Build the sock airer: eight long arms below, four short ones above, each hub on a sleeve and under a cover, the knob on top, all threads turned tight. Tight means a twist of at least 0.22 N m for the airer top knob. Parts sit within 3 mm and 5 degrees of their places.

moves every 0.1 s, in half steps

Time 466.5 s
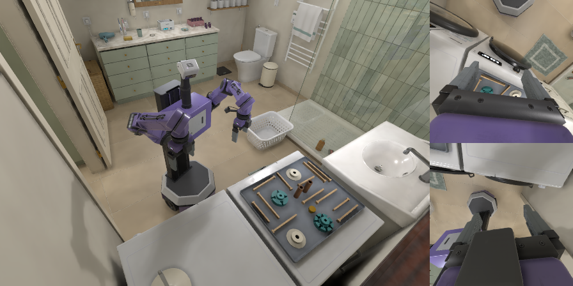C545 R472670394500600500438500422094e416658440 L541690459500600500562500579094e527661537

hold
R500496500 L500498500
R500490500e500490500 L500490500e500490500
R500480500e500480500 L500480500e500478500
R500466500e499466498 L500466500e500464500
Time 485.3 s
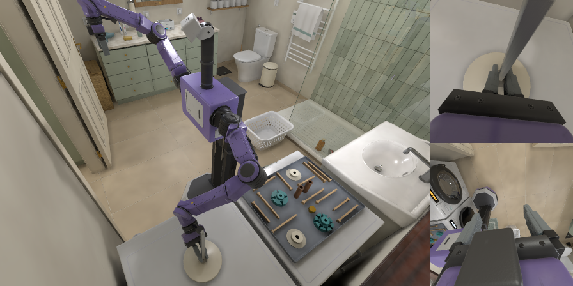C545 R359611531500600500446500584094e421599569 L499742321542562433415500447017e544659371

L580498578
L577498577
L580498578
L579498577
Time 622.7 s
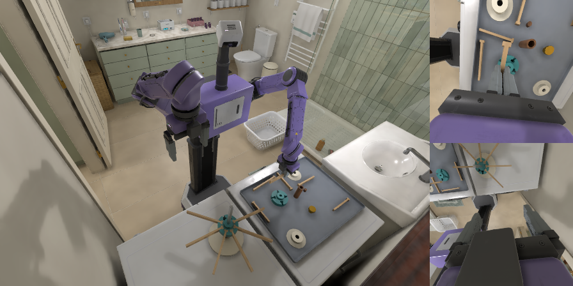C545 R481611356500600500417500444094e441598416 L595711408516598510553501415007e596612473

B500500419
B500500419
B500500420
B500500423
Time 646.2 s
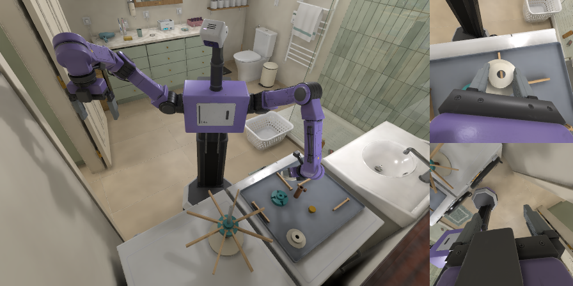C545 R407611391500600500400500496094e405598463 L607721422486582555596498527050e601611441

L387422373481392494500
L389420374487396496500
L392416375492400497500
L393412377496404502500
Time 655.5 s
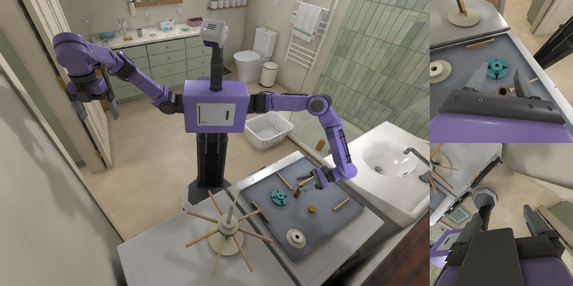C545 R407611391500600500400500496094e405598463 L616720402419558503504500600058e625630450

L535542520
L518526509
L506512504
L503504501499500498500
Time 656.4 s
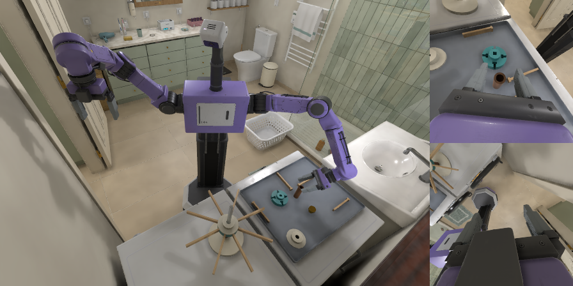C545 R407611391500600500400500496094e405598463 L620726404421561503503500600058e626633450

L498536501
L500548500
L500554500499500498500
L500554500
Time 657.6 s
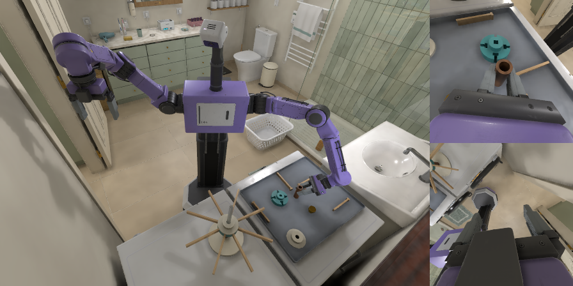C545 R407611391500600500400500496094e405598463 L620739404421562503504500600027e626643446

hold
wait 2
L500488500500500500490
L500474500
L500448500
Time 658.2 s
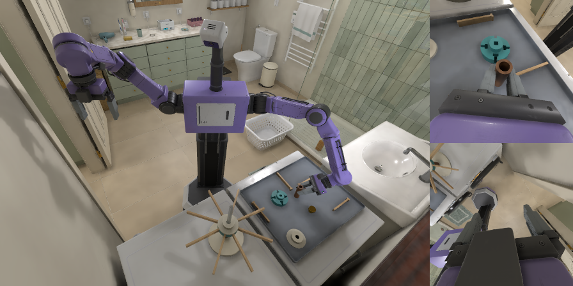C545 R407611391500600500400500496094e405598463 L620737404422562503503500600027e626642447

L498428501e494446514
L497420499
L494418496
L480416483500504500500
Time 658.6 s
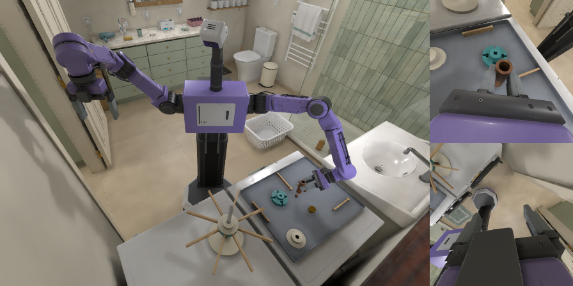C545 R407611391500600500400500496094e405598463 L620725404422562502503500600027e625633449

L463408467500506500500
L443398450500506500500
L425390439500506500500
L412388432
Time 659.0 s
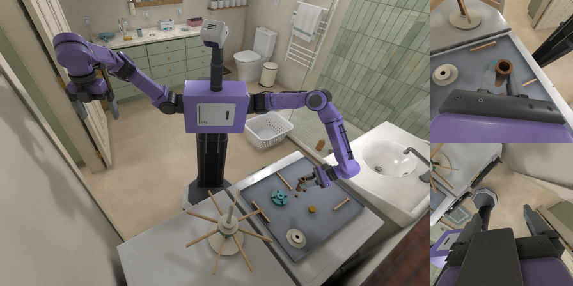C545 R407611391500600500400500496094e405598463 L611709396422563505506501600027e621623450

L404388430
L399390428500500500500
L396392427500496500500
L391394427501492502500
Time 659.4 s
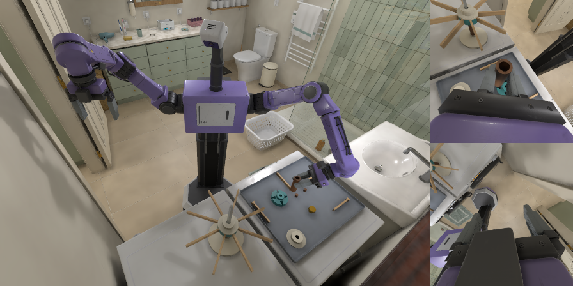C545 R407611391500600500400500496094e405598463 L595692385422563505506500600027e613614449

L388396429501488502500
L384398431501486502500
L383402432498484501500e438454498
L379404433498482501500e434456498
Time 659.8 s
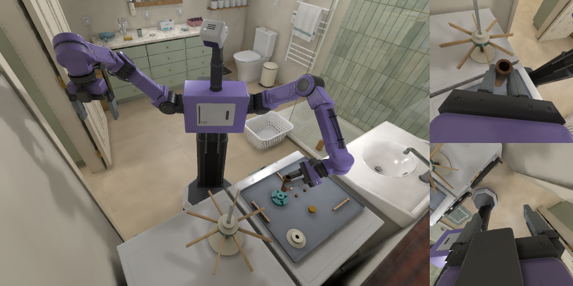C545 R407611391500600500400500496094e405598463 L577676374422563499499500600027e604607449

L376408433499478503500e432458498
L373412434499474503500
L372420437499472503500
L379434442499474503500
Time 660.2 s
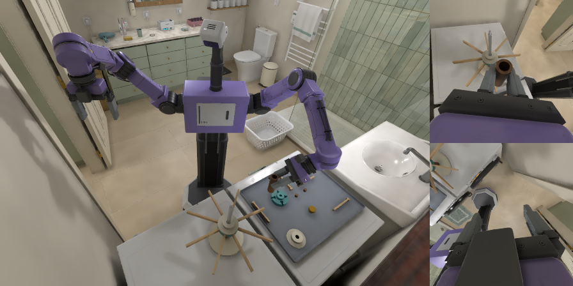C545 R407611391500600500400500496094e405598463 L558663364423562489486500599027e593600449

L392450451499476503500
L416470462499482503500
L442488473500488500500
L468498485
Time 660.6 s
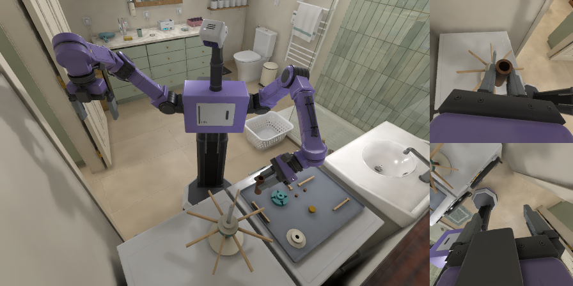C545 R407611391500600500400500496094e405598463 L544658359423562482477500597027e586598448

L485500492
hold
hold
hold
L488500495499500503500
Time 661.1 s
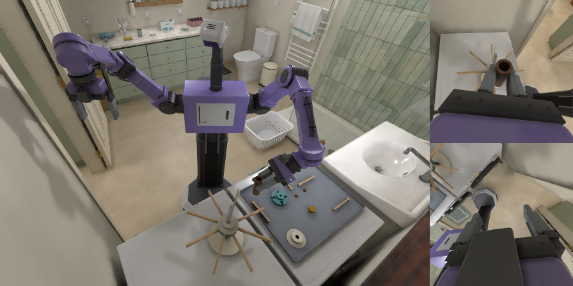C545 R407611391500600500400500496094e405598463 L543658358424562481476500597027e584598448

L473500487
L449500474498500505500
L428498465498500505500e467514470
L413500457497500508500e459520463
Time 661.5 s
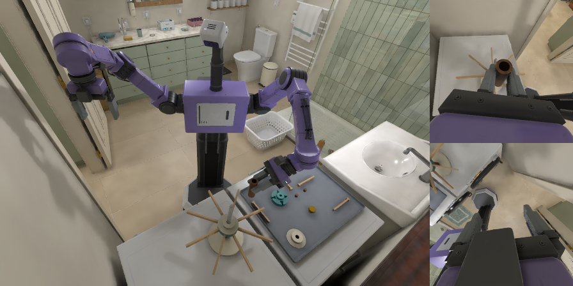C545 R407611391500600500400500496094e405598463 L537658355422560481476500597027e582599445

L406500456497500508500
L415504460497498508500
L432508467
L456516480
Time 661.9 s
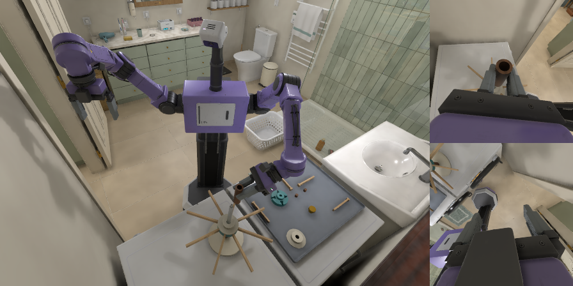C545 R407611391500600500400500496094e405598463 L524659348420557481476500597027e576603439

L476524488
L491530496499500503500
L496532497
L500532500
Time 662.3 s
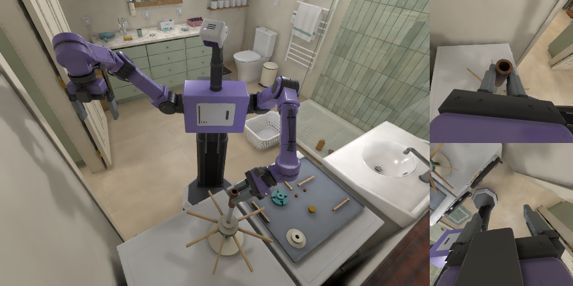C545 R407611391500600500400500496094e405598463 L521663347420556480476500597027e575605437

L500530500
L500522500
hold
hold
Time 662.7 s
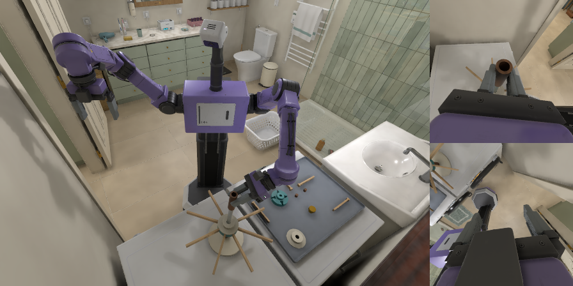C545 R407611391500600500400500496094e405598463 L521667347419556480476500597027e575606436

hold
hold
L501512502
L500528500
L500558500
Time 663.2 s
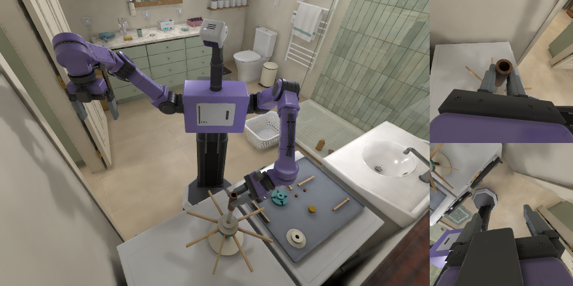C545 R407611391500600500400500496094e405598463 L520668347419556480476500597027e575606435

L500584500
L500604500e500538469
L500612500e498544465
L500608500
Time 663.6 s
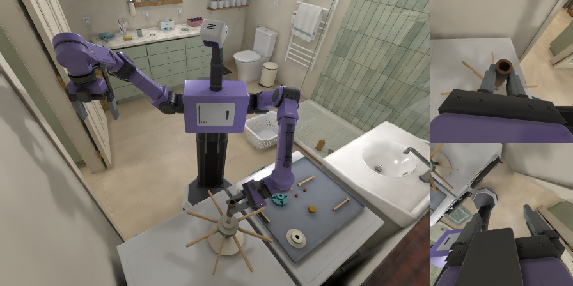C545 R407611391500600500400500496094e405598463 L520683347419556480476500597027e576612431

L500594500
L500572500
L500552500
L500536500
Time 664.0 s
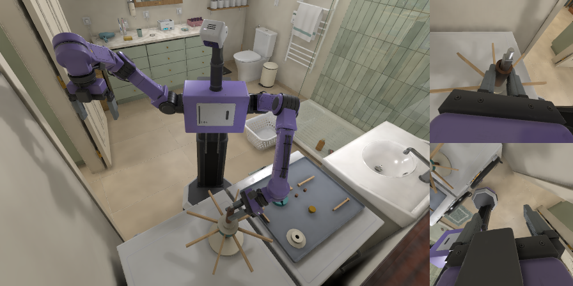C545 R407611391500600500400500496094e405598463 L520695347419556480476500597027e576618426

L500526500
L500516500
hold
L500504500
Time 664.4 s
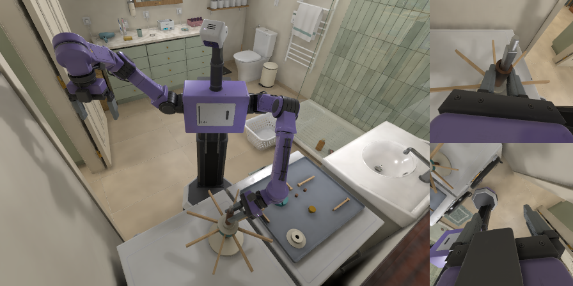C545 R407611391500600500400500496094e405598463 L520699347419556480476500597027e576620425

hold
hold
L500502500500500500531
hold
hold
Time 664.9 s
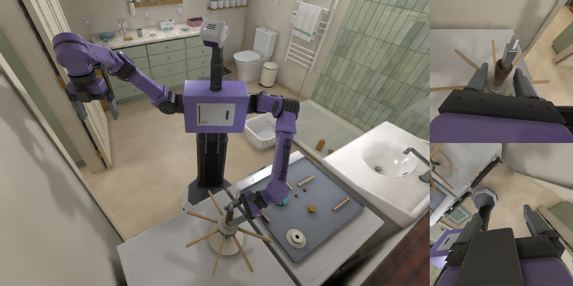C545 R407611391500600500400500496094e405598463 L520699347419556480476500597058e576620425

hold
L505496502
L513488504
L529478508
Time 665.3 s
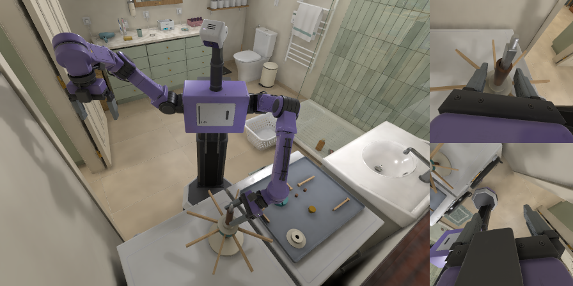C545 R407611391500600500400500496094e405598463 L521698347419556480476500597058e577619426

L546468511
L558466518500502500504
L566470525499504503500
L580482538500510504500e548484523
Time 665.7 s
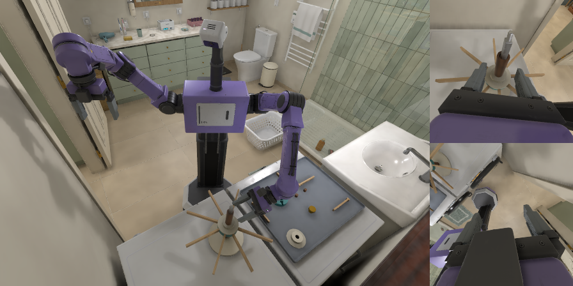C545 R407611391500600500400500496094e405598463 L530693350419555480477500597062e581616429

L595500555499516507500e561494523
L611518569499520507500e572506522
L625536583499524507500e580516520
L628548590499526507500e580524520
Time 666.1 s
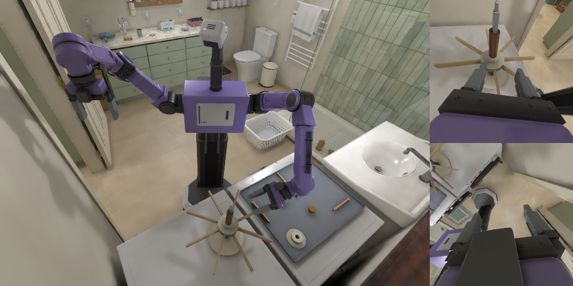C545 R407611391500600500400500496094e405598463 L547696360416552488487500599062e592615432

L629556596500528504500
L627562600501528502500
L625568601501528497500
L621572602502526495500
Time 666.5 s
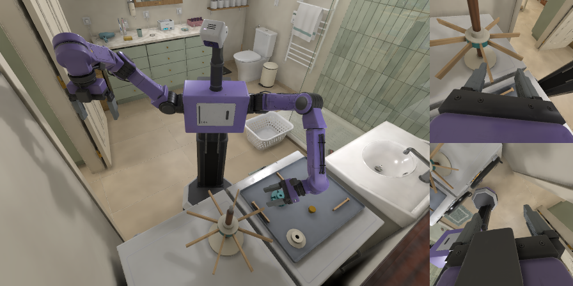C545 R407611391500600500400500496094e405598463 L567705375414552500501501600062e603620435

L619576603501524493500
L617582602501524488500e536530509
L614586601500522487500e529532503
L602588592499520485500
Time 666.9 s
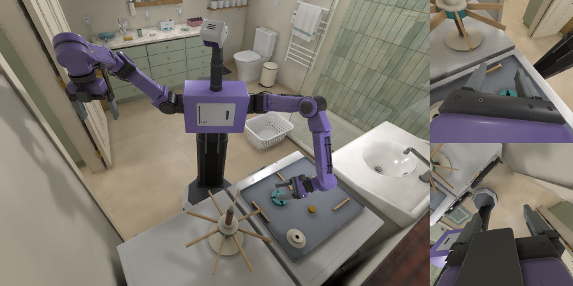C545 R407611391500600500400500496094e405598463 L585718390418556510512500599062e610624437

L587588579499518485500
L566580559
L542566539500508491500
L522546522
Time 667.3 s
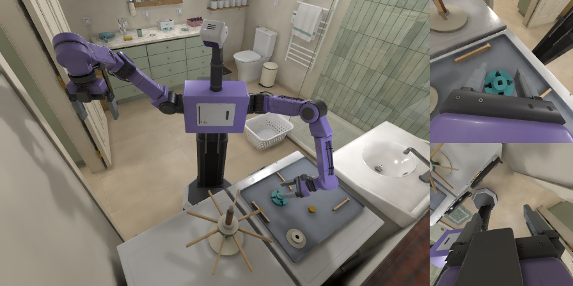C545 R407611391500600500400500496094e405598463 L595730399422561515519500598062e613630437

hold
hold
hold
hold
hold
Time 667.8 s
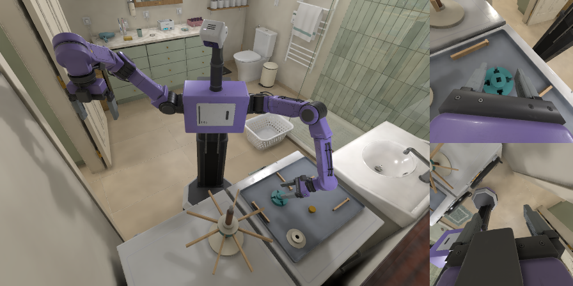C545 R407611391500600500400500496094e405598463 L596732400423561515519500598062e613632436

L500514500
L500528500
L500546500
L501556502
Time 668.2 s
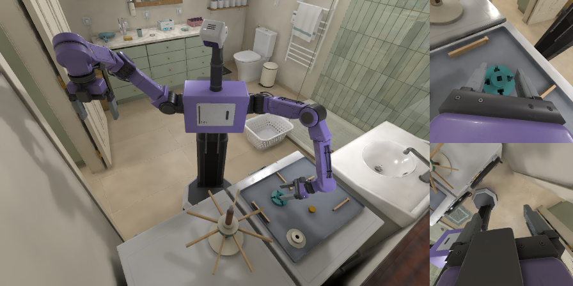C545 R407611391500600500400500496094e405598463 L596736400423561516519500598062e613634435

L501554502499500498500
L501544502
L500528500
hold
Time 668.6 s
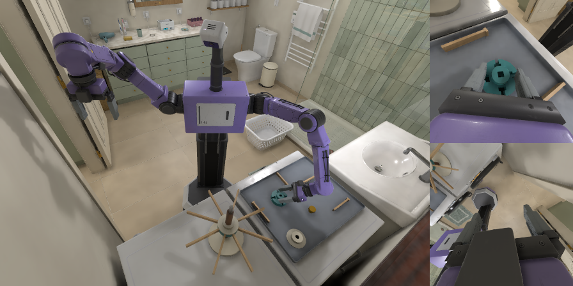C545 R407611391500600500400500496094e405598463 L596743400423562516520500598062e614640433

hold
L500502500500500500467
hold
hold
